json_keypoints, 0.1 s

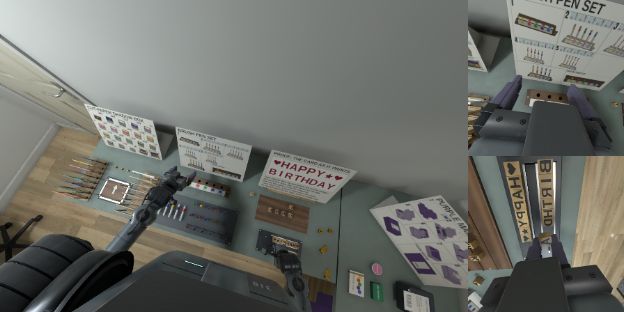R 59 -256 65, 0 0 -100, -99 -13 0, 23. L 312 300 229, 67 0 -74, 0 -100 0, 94. Base. Camera 210 14 1006, 30 8 -95, 26 -97 0
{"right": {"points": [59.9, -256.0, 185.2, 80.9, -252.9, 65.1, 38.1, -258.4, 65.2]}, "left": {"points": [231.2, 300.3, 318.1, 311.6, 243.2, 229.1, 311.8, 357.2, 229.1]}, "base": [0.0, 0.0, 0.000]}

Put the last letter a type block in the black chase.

{"right": {"points": [53.2, -258.1, 181.3, 69.7, -258.2, 61.3, 36.3, -258.4, 61.3]}, "left": {"points": [231.3, 300.4, 317.9, 311.8, 243.3, 228.9, 311.9, 357.3, 228.9]}}
